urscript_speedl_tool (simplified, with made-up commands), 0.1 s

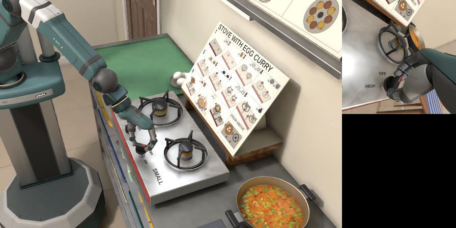R -94 773 793, -6 98 -17, 95 0 -32, 31, tips 15 25 124, 21 70 125, 4 70 125. Base. Camera 887, 0 63 77, 100 0 0

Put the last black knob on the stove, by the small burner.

speedl(in_tool([0.002, 0.005, 0.025, 0.00, 0.00, 0.00]), a=5)
rq_move(213)
set_thumb([0.000, 0.000, 0.000])
set_index([0.000, 0.000, 0.000])
set_middle([0.000, 0.000, 0.000])
set_base([0.000, 0.000, 0.00])
